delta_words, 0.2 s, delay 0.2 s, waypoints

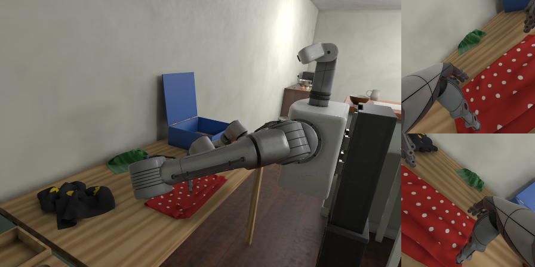R 89 559 1242, -1 100 1, -89 -2 45, 104, tips 9 -9 133, 25 112 135, 7 113 135, -12 113 132. L -48 563 1024, -2 100 1, 82 2 -57, 104, tips 9 9 133, 25 -112 135, 7 -113 135, -11 -113 132. Base. Camera 1426, 2 31 95, 100 -7 0

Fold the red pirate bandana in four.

R right 5 near 9 tipaway 0 close 26t503515501i500486501m500485500r500486500 L right 8 near 6 tipaway 0 close 27t503485501i500517501m500516501r500514500 B501500500
